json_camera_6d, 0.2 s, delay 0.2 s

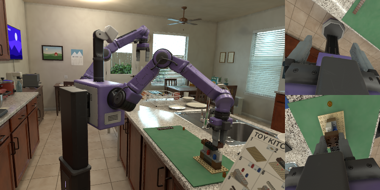R 363 226 920, -3 98 18, -95 2 -31, 30. L 0 -272 1493, -3 98 18, 66 15 -74, 94. Base. Camera 523, 3 -98 -18
{"right": {"position": [0.363, 0.226, 0.920], "rotation": [0.308, 0.176, -0.935, -0.951, 0.024, -0.309], "gripper": 0.030}, "left": {"position": [0.000, -0.272, 1.493], "rotation": [0.751, -0.095, 0.653, 0.659, 0.153, -0.736], "gripper": 0.094}, "base": [0.000, 0.000, 0.000]}

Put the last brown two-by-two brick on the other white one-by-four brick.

{"right": {"position": [0.363, 0.239, 0.922], "rotation": [0.308, 0.176, -0.935, -0.951, 0.024, -0.309], "gripper": 0.000}, "left": {"position": [0.000, -0.272, 1.493], "rotation": [0.751, -0.095, 0.653, 0.660, 0.152, -0.736], "gripper": 0.094}, "base": [0.000, 0.000, 0.000]}
